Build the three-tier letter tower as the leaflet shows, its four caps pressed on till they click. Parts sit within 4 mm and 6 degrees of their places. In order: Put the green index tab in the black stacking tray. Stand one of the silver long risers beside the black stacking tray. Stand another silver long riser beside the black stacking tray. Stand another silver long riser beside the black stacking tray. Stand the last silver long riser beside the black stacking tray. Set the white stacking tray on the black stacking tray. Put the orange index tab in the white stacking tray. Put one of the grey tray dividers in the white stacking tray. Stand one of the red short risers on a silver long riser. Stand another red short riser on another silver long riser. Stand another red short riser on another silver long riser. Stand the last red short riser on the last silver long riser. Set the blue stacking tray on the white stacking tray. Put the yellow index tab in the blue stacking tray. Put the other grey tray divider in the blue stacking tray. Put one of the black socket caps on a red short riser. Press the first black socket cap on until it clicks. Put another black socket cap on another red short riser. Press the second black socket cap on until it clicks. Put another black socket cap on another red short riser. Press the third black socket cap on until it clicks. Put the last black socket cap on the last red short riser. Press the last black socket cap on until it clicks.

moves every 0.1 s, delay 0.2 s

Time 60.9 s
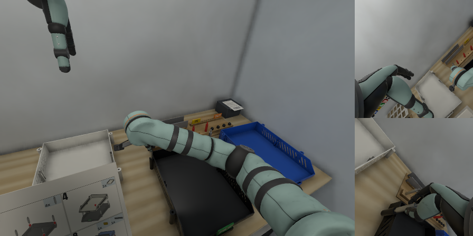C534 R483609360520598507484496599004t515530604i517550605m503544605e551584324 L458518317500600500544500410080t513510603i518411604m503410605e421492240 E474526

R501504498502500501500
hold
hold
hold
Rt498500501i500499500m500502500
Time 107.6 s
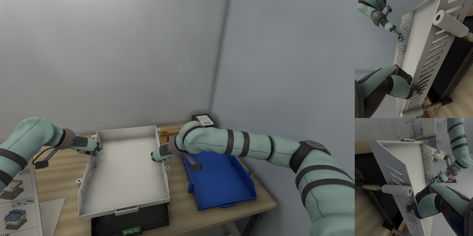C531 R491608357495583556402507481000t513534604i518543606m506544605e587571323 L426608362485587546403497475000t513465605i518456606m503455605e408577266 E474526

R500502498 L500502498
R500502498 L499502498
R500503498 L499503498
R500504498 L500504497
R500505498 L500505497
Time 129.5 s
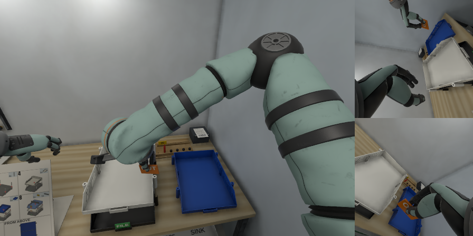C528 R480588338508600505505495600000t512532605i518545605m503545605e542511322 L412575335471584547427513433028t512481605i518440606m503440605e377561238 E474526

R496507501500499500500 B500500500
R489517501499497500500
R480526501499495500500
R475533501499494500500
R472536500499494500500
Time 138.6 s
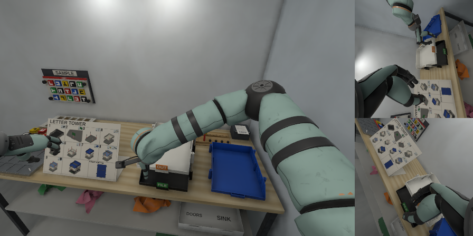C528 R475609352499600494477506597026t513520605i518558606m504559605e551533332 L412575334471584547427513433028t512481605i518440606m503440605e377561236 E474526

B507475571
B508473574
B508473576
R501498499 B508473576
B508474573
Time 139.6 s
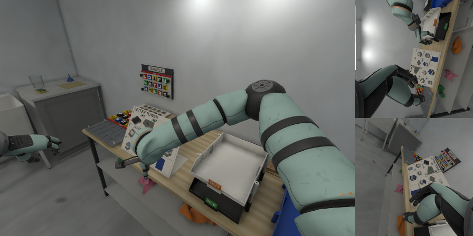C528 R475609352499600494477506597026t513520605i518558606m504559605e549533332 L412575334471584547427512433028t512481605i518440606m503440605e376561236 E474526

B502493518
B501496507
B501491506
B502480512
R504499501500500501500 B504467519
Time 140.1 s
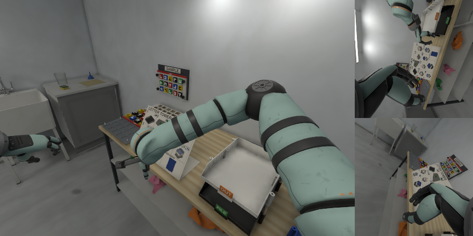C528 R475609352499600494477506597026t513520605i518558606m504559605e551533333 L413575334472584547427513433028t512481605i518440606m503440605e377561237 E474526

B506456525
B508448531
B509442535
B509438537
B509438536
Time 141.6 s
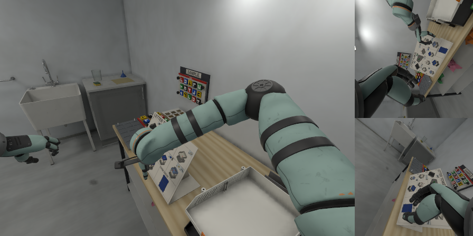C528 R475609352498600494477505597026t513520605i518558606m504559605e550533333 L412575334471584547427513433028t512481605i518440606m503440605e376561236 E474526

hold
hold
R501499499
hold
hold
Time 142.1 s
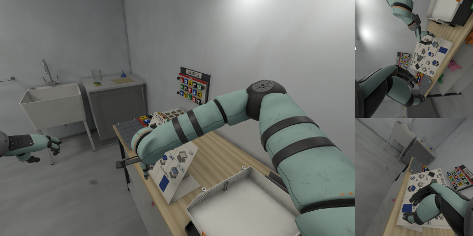C528 R475609352498600494477506597026t513520605i518558606m504559605e550533332 L412575334471584547427512433028t512481605i518440606m503440605e376561236 E474526

R511499501500502500500
R524500505500505500500
R538500509500508500500
R547500511501509500500
R551500512501510500500
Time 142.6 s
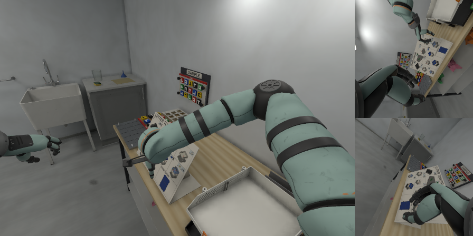C528 R484609355498600494483505598026t513520605i518558606m504559605e558532332 L412575334471584547427513433028t512481605i518440606m503440605e377561237 E474526

R551500511500510499500
R550499511500510499500
R549499511500510499500
R550499510500511499500
R550499510501511499500e531499484
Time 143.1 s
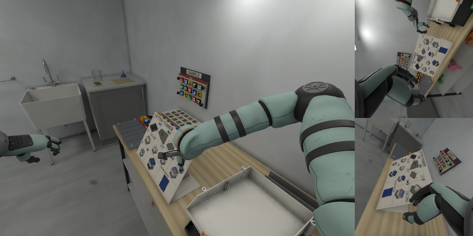C528 R514610362497600495504505600026t513520605i518558606m504559605e579532327 L412575334471584547427512433028t512481605i518440606m503440605e376561237 E474526

R550498510501510499500e528499483
R550498509500510499500
R550499509500510499500
R550499509501510499500
R550499509501511499500
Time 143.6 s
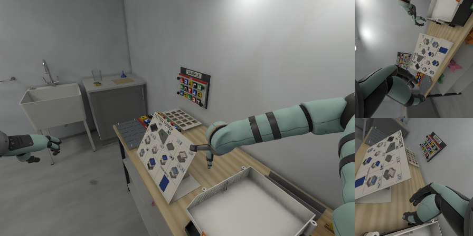C528 R539610368497600497521504598026t513520605i518558606m504559605e596533317 L412575334471584547427512433028t512481605i518440606m503440605e376561237 E474526

R550500508501511499500
R550500507501510499500
R550501507500510499500
R550503506500510499500
R550505505501510499500
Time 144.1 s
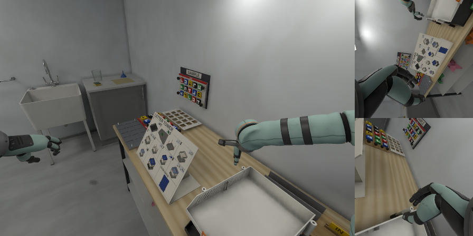C528 R566611373497600498540503592026t513520605i518558606m504559605e608535305 L412575334471584547427512433028t512481605i518440606m503440605e376561237 E474526

R549506505501511499500
R549507504500511499500
R549510503500510499500
R548513501501510499500
R546517500501510499500
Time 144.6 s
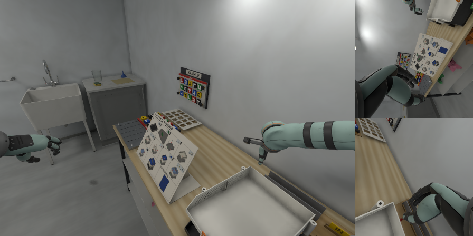C528 R594616376498600498557503582026t513520605i518558606m504559605e613537299 L412575334471584547427512433028t512481605i518440606m503440605e376561237 E474526

R544520499501510499500
R543524497501510499500
R540528496501510499500
R536533494500511499500
R532536493500511499500
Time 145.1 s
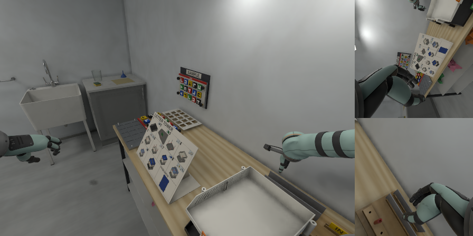C528 R618629376498600500572501569026t513520605i518558606m504559605e613540301 L412575334471584547427512433028t512481605i518440606m503440605e376561237 E474526

R528538491501510499500
R524538491501509499500
R517532491500508499500
R510522493500506499500
R505511496501503499500
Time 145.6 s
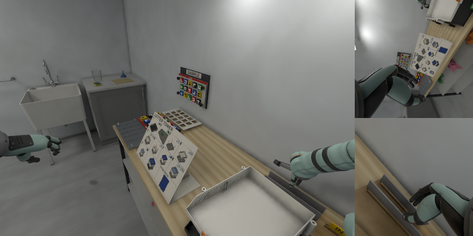C528 R633649372499600500583501555026t513520605i518558606m504559605e608550310 L412575334471584547427512433028t512481605i518440606m503440605e376561237 E474526

hold
hold
hold
hold
hold
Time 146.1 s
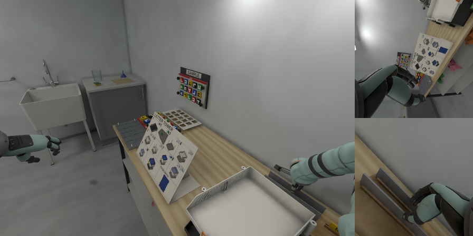C528 R635653372500600500585500553026t513520605i518558606m504559605e607552311 L412575334471584547427512433028t512481605i518440606m503440605e376561237 E474526

hold
hold
R499498498
R498498498
R498497498
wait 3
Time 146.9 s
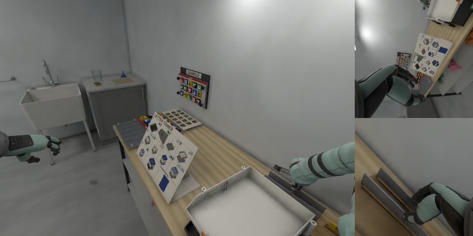C528 R634652372500600500585500553026t513520605i518558606m504559605e607552311 L412575334471584547427512433028t512481605i518440606m503440605e376561237 E474526

R497500501
R495502503500499500500
R494507503
R495511502
R498515501
R499516500
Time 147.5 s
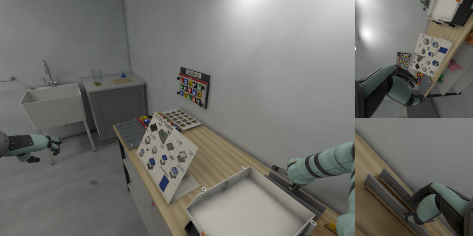C528 R632655373500600500584500554026t513520605i518558606m504559605e605555314 L412575334471584547427512433028t512481605i518440606m503440605e376561237 E474526

R499512499
R500507498
R500502498
hold
hold
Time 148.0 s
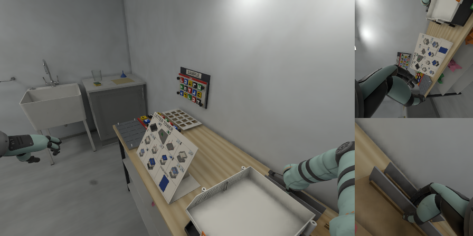C528 R632663373500600500584500554026t513520605i518558606m504559605e603560315 L412575334471584547427512433028t512481605i518440606m503440605e376561237 E474526

Rt500508500i501495500m499495501
hold
Rt501509500i500495500m500495501
Rt501508499i500495500m500494500
Ri500495500m500493499
Ri500495500m500493499
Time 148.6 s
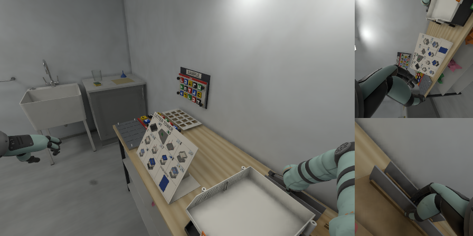C528 R632663374500600500584500554012t513528605i518553606m503554607e603560316 L412575334471584547427512433028t512481605i518440606m503440605e376561237 E474526

Ri499495500
Rt500501500
Rt499502500m501497498
Rt499504500i500498499m501496498
Rt499505499m501496497
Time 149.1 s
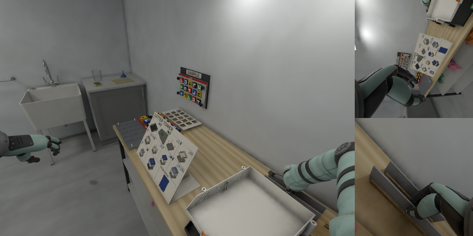C528 R632663374500600500584500554002t514532605i518547606m503547606e603560316 L412575334471584547427512433028t512481605i518440606m503440605e376561237 E474526

Rt499506499i501500500
R500497499t499507498i501499499m500496498
R500492499
R499486499
R499481498
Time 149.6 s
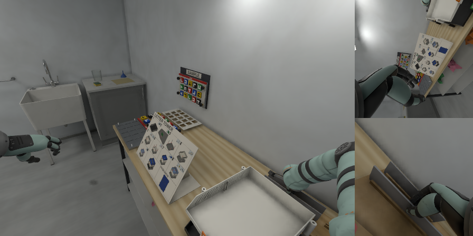C528 R632662374500600500584500554001t513533605i519547605m504546605e603560315 L412575334471584547427512433028t512481605i518440606m503440605e376561237 E474526

R499478498
R496476499500498500500
R492473499500497501500t498500499i498498500m499500500
R486464500500495501500i498495500m499500501
R481456501500494500500t498500498
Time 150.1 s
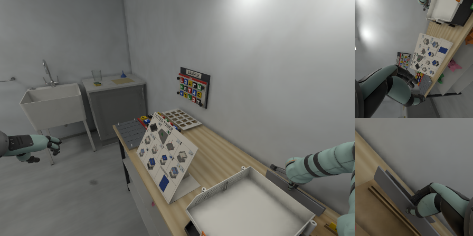C528 R630650374500600500583500556001t513533605i518547605m504546605e607551311 L412575334471584547427512433028t512481605i518440606m503440605e376561237 E474526

R478452499500493500500i499494498
R476452498500493500500t500503498i499499499
R473454497499493500500t501506499i500505501m501498498
R471455496499493501500
R468458495500493501500t501502501i502500500m501499499
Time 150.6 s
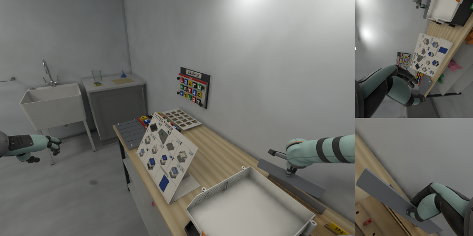C528 R617624374500600500574500567001t511532604i517547606m503546606e614539298 L412575334471584547427512433028t512481605i518440606m503440605e376561237 E474526

R465461493500493500500t501502501i502499499
R461465490499492500500i502497499m500499500
R458469488499492500500i501497498
R455475486500493500500t500503499i500495498m499497499
R453481485500493501500t500504499i498494498m499497499
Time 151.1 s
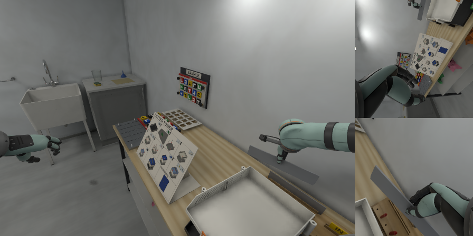C528 R599607370500600500565499576001t512532605i519547606m504546606e617535290 L412575334471584547427512433028t512481605i518440606m503440605e376561237 E474526

R451487485499493501500
R450490486499493500500
R450492487499493500500
R451493488499493501500
R460494491500494501500
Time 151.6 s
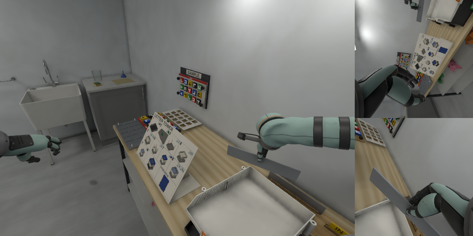C528 R573600362500600500555499584001t511531605i518545605m502545605e614534295 L412575334471584547427512433028t512481605i518440606m503440605e376561237 E474526

R472495494500496500500
R486496496e493497509
R496497498
hold
hold
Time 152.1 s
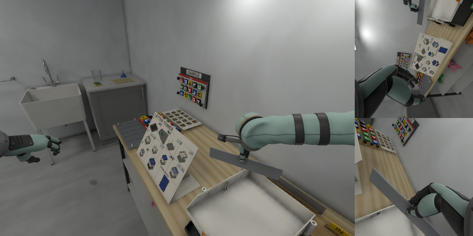C528 R560598360500600500549500587001t511531605i518545605m502545605e611534302 L412575334471584547427512433028t512481605i518440606m503440605e376561237 E474526

hold
hold
B500503499
B499513496
B498526492
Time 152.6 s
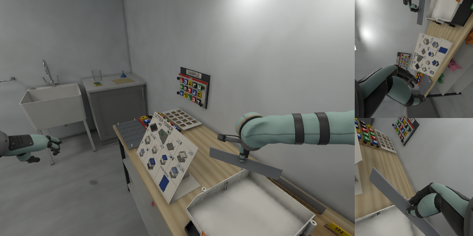C528 R560598360500600500549500587001t511531605i518545605m502545605e610534301 L412575334471584547427512433028t512481605i518440606m503440605e375561237 E474526

B498538488
B497549485
B497556483
B497560482
B496560482
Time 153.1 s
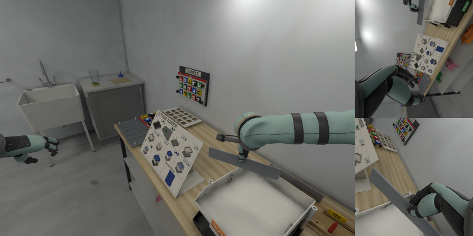C528 R559598359500600500549500587001t511531605i518545605m502545605e609534302 L411575334471584547427512433028t512481605i518440606m503440605e375561236 E474526

B496557483
B497550485
B498540488
B499529491
B499515495
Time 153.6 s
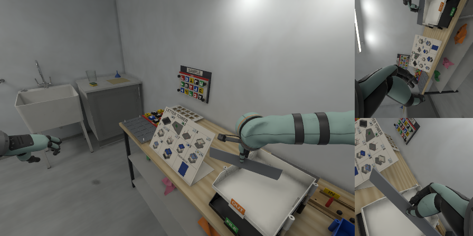C528 R560598360501600500549500587001t511531605i518545605m502545605e612534303 L412575335472584547427513433028t512481605i518440606m503440605e377561238 E474526

B500506494
B503505482
B506510464
B507514450
B509517441
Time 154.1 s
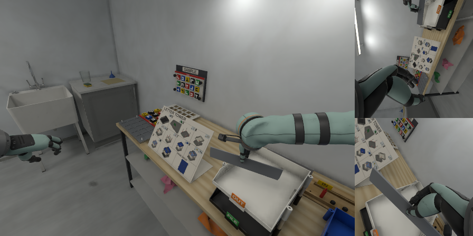C528 R559599360500600500549500587001t511531605i518545605m502545605e607534303 L412575334471583547427512433028t512481605i518440606m503440605e374561234 E474526

B510518438
B509517441
B507515451
B505510466
B503504483
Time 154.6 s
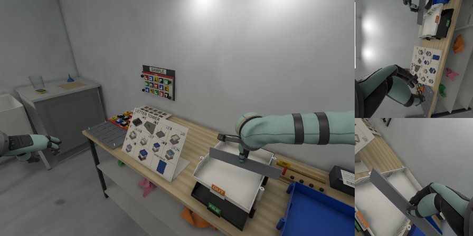C528 R560598360500600500549500587001t511531605i518545605m502545605e612534302 L412575335472584547427513433028t512481605i518440606m503440605e377561237 E474526

B504496493
B510485494
B519474490
B526464485
B531457482
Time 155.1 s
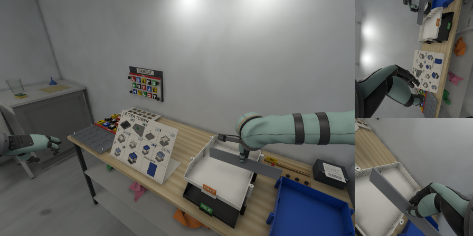C527 R560597361500600501549499587001t511531605i518544605m502545605e612534306 L412575335472583548427513433028t512481605i518440606m503440605e377561241 E474526

B533454481
B533454480
B530457481
B525465485
B518475490
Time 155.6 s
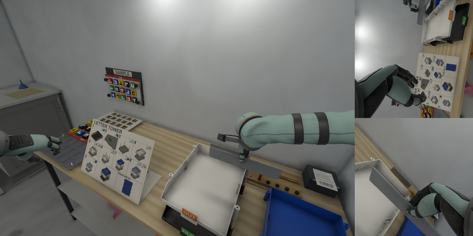C528 R560599359500600499549501587001t511531605i518544605m502545605e610534299 L412575334471584546427512433028t512481605i518440606m503440605e375561234 E474526

B510487494
hold
hold
hold
hold
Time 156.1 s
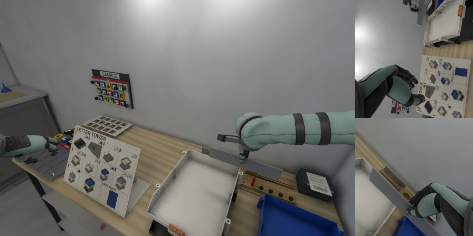C528 R560598359500600500549500587001t511531605i518544605m502545605e610534301 L412575333471584547427512433028t512481605i518440606m503440605e375561235 E474526

hold
hold
hold
hold
hold
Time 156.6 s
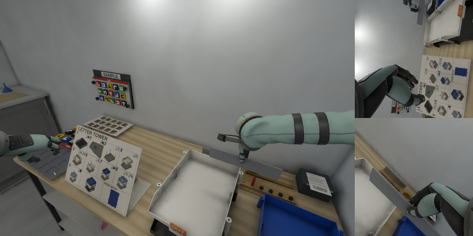C528 R560599360500600500549500587001t511531605i518544605m502545605e610534301 L412575334471584547427512433028t512481605i518440606m503440605e375561236 E474526

R497498497
R491501500
R483505502499500501500
R472510504498500502500
R463514504498499502500
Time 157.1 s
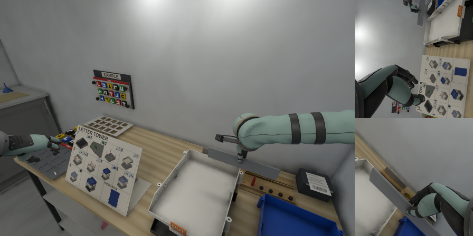C528 R556600361500600499549501587001t511531605i518544605m502545605e608534306 L412575334471584547427512433028t512481605i518440606m503440605e376561237 E474526

R459516504498499502500
R459517503498499502500
R461518502
R465519502499499502500
R473516502
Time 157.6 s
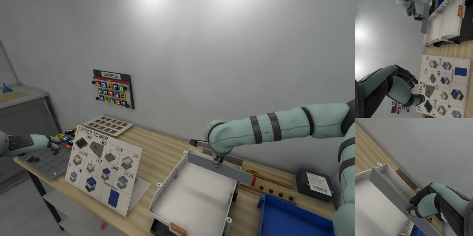C528 R535610363497600495548506587001t511531605i518544605m502545605e591537322 L412575334471584547427512433028t512481605i518440606m503440605e376561237 E474526

R482511501499500502500
R491505500
hold
hold
hold
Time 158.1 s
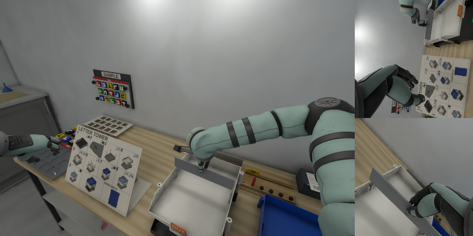C528 R526616364495600493548508587001t511531605i518544605m502545605e584540327 L412575334471584547427512433028t512481605i518440606m503440605e376561236 E474526

hold
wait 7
R501498499
hold
hold
R500499499
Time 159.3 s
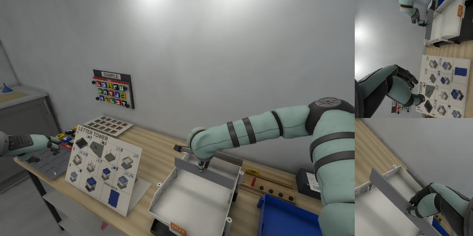C528 R526615364495600493548508587001t511531605i518544605m502545605e584540327 L412575334471584547427512433028t512481605i518440606m503440605e376561237 E474526

hold
R501502499500501501500
R502505500500502503500
R502507500500501503500
R501507499
R501506498501500501500
R501504498
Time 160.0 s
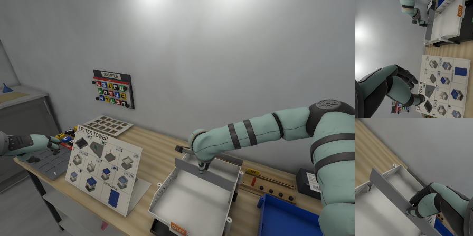C528 R527619364491599493549510587001t511531605i518544605m502545605e585542327 L412575334471584547427512433028t512481605i518440606m503440605e376561237 E474526

R501502498
R501501498
R501502498499500498500
R500503499498500497500
R499505500498500497500
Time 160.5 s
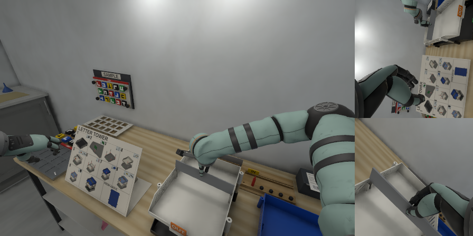C528 R527621364491599494549510587001t511531605i518544605m502545605e584543327 L412575334471584547427512433028t512481605i518440606m503440605e376561237 E474526

R499505500
R499502499
hold
hold
hold
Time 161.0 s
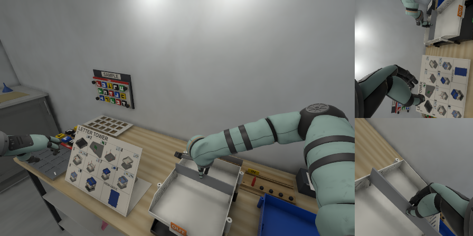C528 R527624364495599491549510586001t511531605i518544605m502545605e582545328 L412575334471584547427512433028t512481605i518440606m503440605e376561236 E474526

R501502499
R501506499
R500509499e494503503
R500511499
R500511499
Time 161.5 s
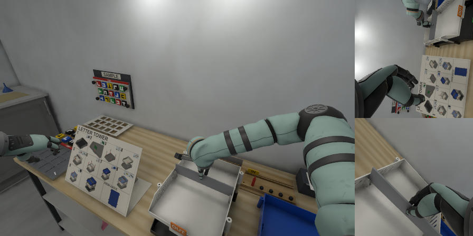C528 R527626364495599492549510586001t511531605i518544605m502545605e581545329 L412575334471584547427512433028t512481605i518440606m503440605e376561237 E474526

R501510499
R501508498
R500505499
R500502499
hold
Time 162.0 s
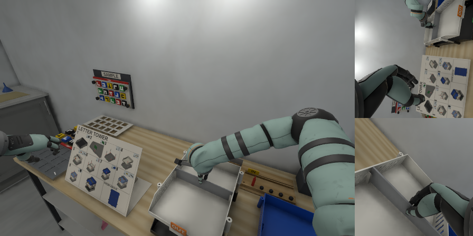C528 R527632364495599492549510586001t511531606i518544605m502545605e580548330 L412575334471584547427512433028t512481605i518440606m503440605e376561237 E474526

hold
R501498499t500501499i500501500m501500500
R501497499t499500500i500499500m500499500
R500497499t500499500i500501500m500501500
R500496499t500499500i500501500m499502500
Rt500498500i500503500m500503500
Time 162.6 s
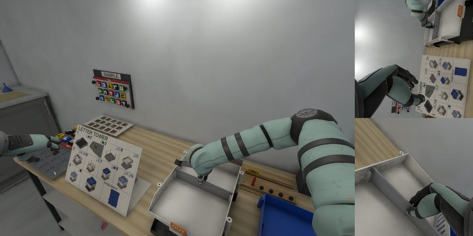C528 R527632364495599492549510587003t511530606i518545605m503545606e580548330 L412575334471584547427512433028t512481605i518440606m503440605e376561237 E474526

R500496498t500497500i500503500m500503500
R500495498t501493499i500509500m500508500
R500492499t501489499i500514500m500512500
R500485499t501491499i500511500m501511500
R502478500500499499500
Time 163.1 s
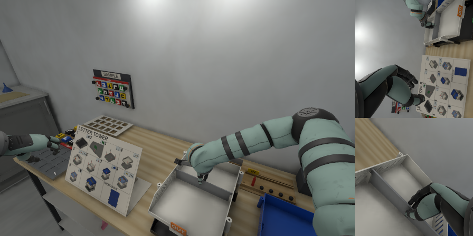C528 R527630364495599492549510587018t512523605i518554605m502554605e581547329 L412575334471584547427512433028t512481605i518440606m503440605e376561237 E474526

R511474501501494499500t501498500
R521473503501488498500
R528473503501485498500
R530475503501483498500
R531476502502483497500
